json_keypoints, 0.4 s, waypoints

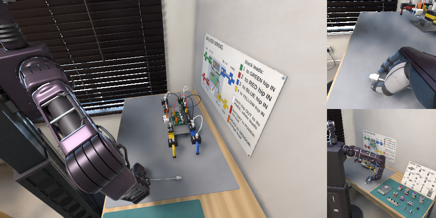R 163 -284 15, -30 57 -77, 89 46 -1, 13, tips 13 21 104, 13 57 106, 5 36 63, -8 34 55, -17 33 50. Base. Camera 69 -692 646, 50 63 -60, 74 -67 -8
{"arm": {"points": [199.5, -352.0, 106.5, 148.9, -291.3, 14.7, 178.0, -276.2, 14.5], "thumb": [12.7, 21.3, 104.4], "index": [13.0, 57.0, 105.7], "middle": [5.4, 36.3, 62.6], "ring": [-8.4, 33.9, 55.2], "little": [-17.4, 32.8, 50.0]}, "base": [0.0, 0.0, 0.000]}

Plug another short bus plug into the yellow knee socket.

{"arm": {"points": [197.5, -347.9, 101.9, 149.4, -285.9, 10.1, 173.2, -273.5, 9.9], "thumb": [12.9, 26.2, 104.3], "index": [13.1, 50.7, 105.7], "middle": [5.2, 36.4, 62.0], "ring": [-8.5, 34.2, 54.3], "little": [-17.9, 32.8, 50.1]}, "base": [-0.2, 0.0, -0.001]}
